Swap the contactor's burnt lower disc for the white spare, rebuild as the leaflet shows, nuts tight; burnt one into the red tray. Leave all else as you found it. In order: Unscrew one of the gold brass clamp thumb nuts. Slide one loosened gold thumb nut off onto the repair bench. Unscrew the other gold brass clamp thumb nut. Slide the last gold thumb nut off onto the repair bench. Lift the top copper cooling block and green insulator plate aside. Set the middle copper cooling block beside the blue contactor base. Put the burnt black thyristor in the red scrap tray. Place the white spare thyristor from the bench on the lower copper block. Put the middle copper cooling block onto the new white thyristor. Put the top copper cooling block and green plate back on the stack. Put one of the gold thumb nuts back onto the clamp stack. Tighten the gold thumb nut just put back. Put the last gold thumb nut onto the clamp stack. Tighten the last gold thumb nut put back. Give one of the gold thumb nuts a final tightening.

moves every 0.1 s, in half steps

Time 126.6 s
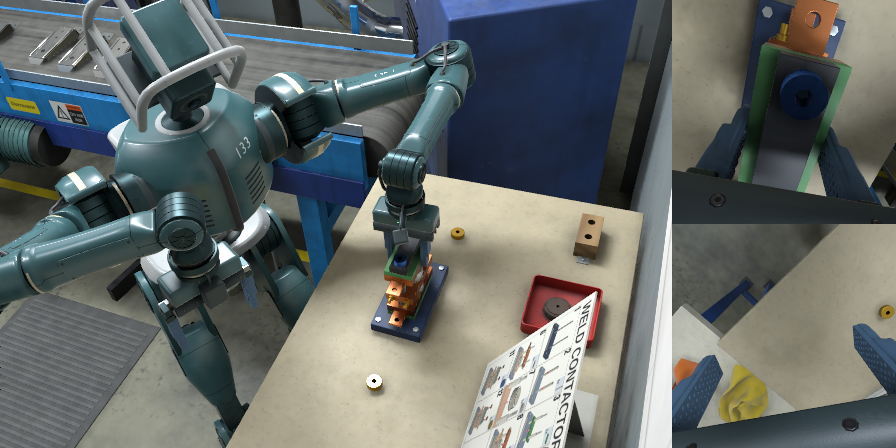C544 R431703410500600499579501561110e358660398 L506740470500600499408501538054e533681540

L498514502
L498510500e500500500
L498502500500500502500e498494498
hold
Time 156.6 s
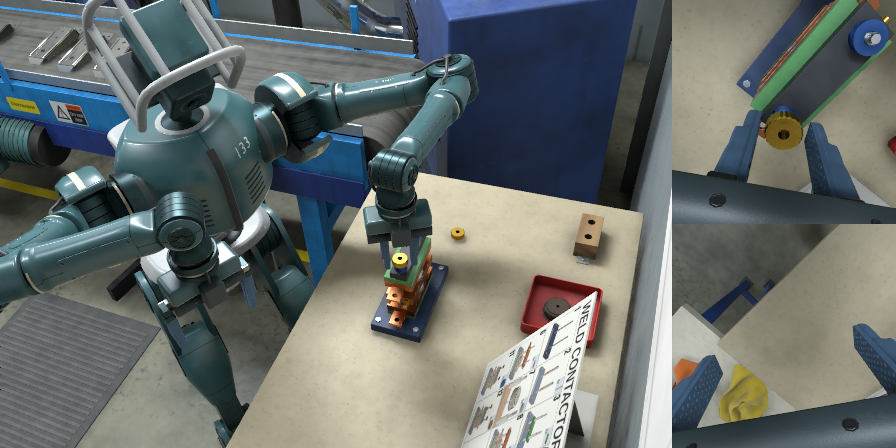C544 R430703410500600499579501561110e358660398 L502730459501600500599500514037e533681528

L500500500500406500500
L500500500500388500500
L500500500500384500500e498488502
L500500500500384500500
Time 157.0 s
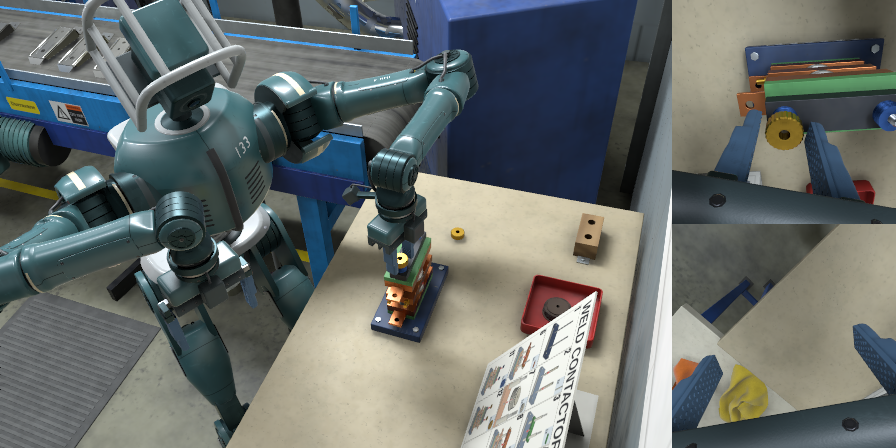C544 R431702410500600499579501561110e358660398 L502730459501600500555500583037e533679528

L500500500500384500500
L500500500498384500500e496486504
L500500500498382500500
L500498500500384500500
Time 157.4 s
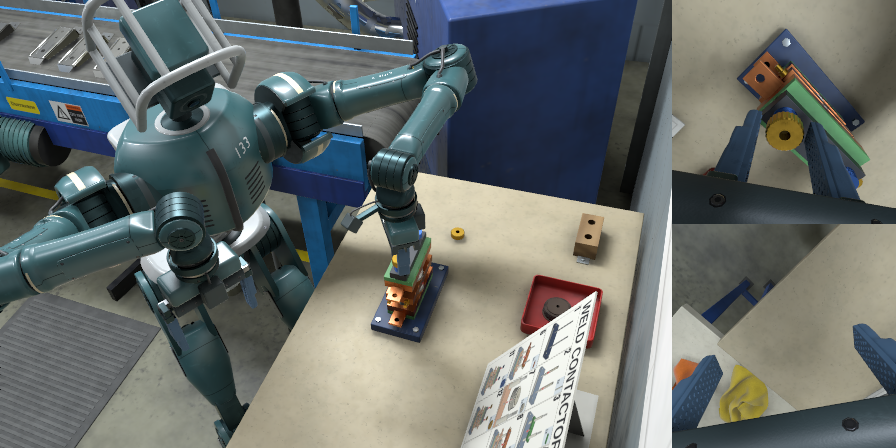C544 R430703410500600499579501561110e358660398 L502730459501600499470501596037e532676529

L500500500500384502500
L500500500500384500500e496486502
L500500500500384500500
L498498498500384500500
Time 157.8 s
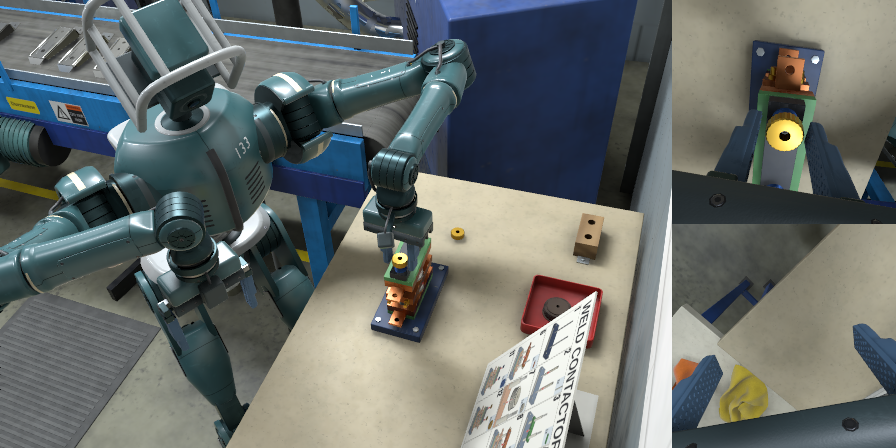C544 R430703410500600499579501561110e358660398 L502730459500600500408500538037e531674529

L500500500500382500500e496484502
L500500500500384500500
L500500500500384500500
L500500500500384500500e494482502
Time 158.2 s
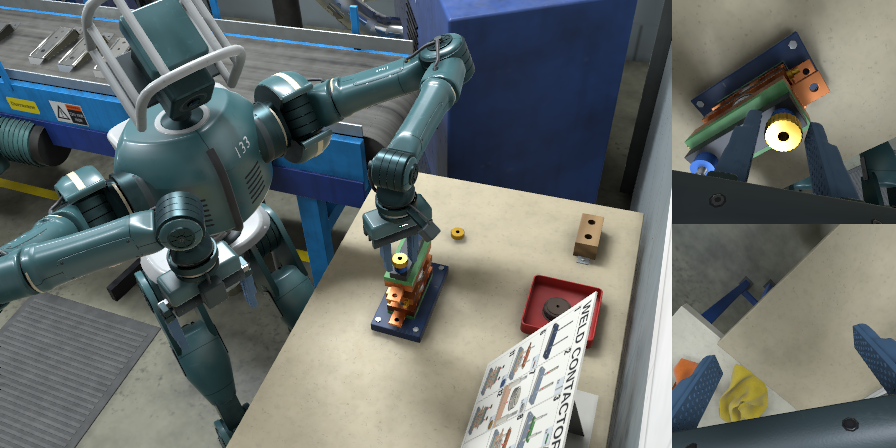C544 R431703410500600499579501561110e358660398 L502730459500600500412500452037e531671529

L500500500500384500500
L500500500500382500500
L500500500500384500500e494484504
L500500500500384500500
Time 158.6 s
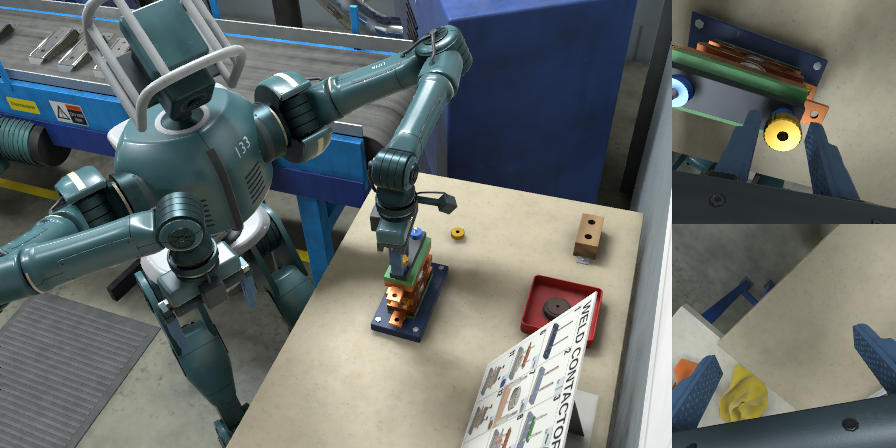C544 R431703410500600499579501561110e358660398 L502730459500600499481500402037e529667530

L498500500500382500500
L498500500500384500500e490478500
L500500500500392502462
L500500500500434502500
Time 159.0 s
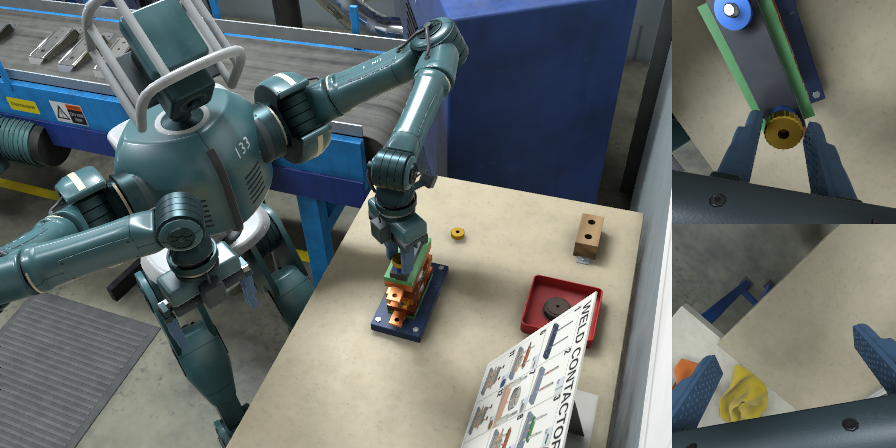C544 R430703410500600499579501561110e358660398 L501730459500600499558499419030e527663530

L500500500500476500500
hold
L502500498500508500500
L502500498500550500500
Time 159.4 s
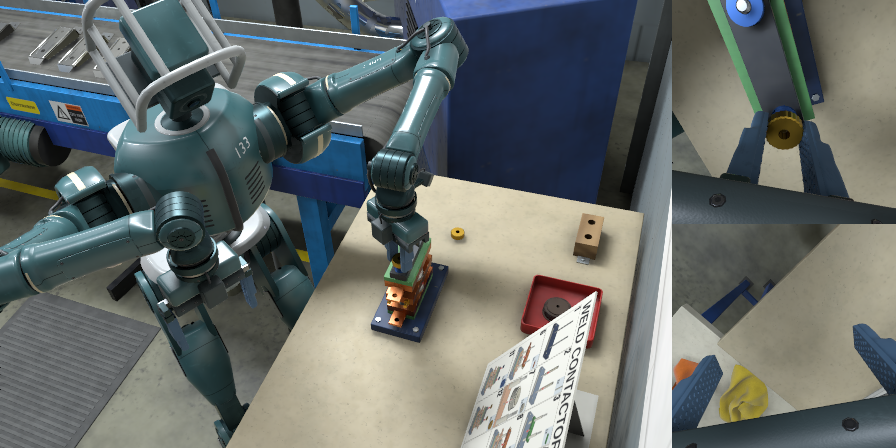C544 R430703410500600499579501561110e358660398 L501730459500600500556500417027e527663530

L502500500500594498500
L502500498500614498500e506512498
L502500498500618500500
L502500498498616500500
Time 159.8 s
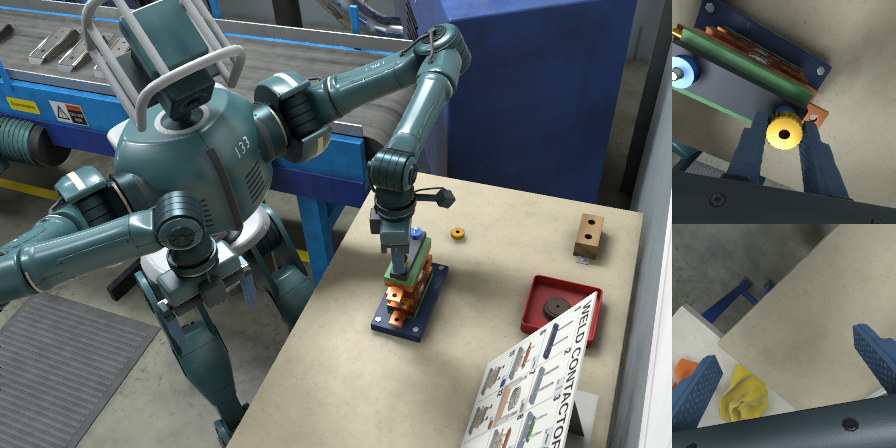C544 R430702410500600499579501561110e358660398 L501730460500600500476500403027e529666529

L502500498498618500500
L502500498498618500500e506516500
L502500496498618500500
L502500496498616500500
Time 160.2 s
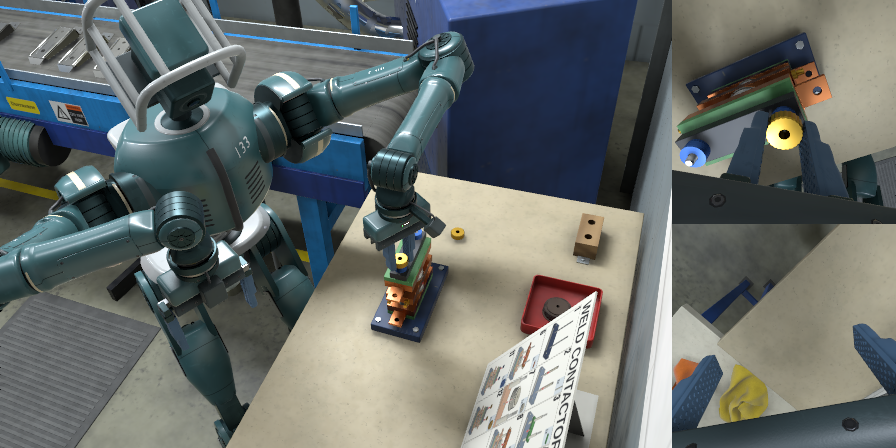C544 R430703410500600499579501561110e358660398 L501730460500600500409500458027e530670529

L502500496498616500500e504512500
L500500496498618500500
L500500496498618500500
L500500496498616500500e504512500
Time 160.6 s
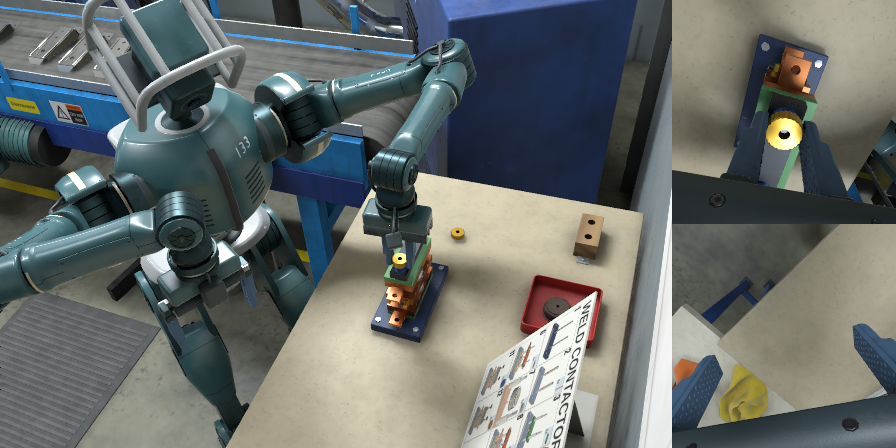C544 R431703410500600499579501561110e358660398 L502731460500600500410500543027e531674529

L500500496498616500500
L500500496500618500500
L498500496500618500500e502510496
L498500498500618502500
